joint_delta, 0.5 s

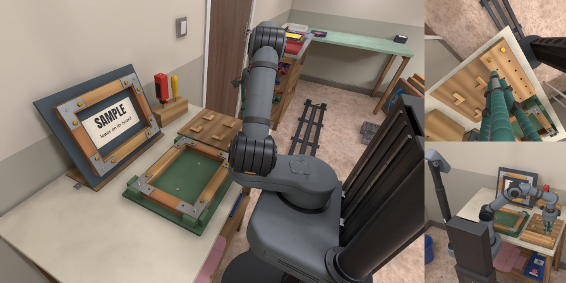R joints -20 91 37 75 -23 81 -11, 345 -353 73, 0 1 -100, -99 -12 0, 21. Torso joints 699. Base. Camera 124 487 582, 32 -72 -62, -89 -46 7

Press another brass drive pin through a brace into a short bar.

R564468546457503490472500 B500500500
